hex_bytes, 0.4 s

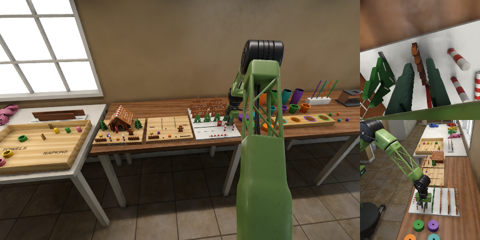R 362 744 949, 0 100 0, 11 0 -99, 22. Base. Camera 757, 0 60 80, 100 0 0

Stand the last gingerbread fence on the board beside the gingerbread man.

8037FF872800800800C89800800800
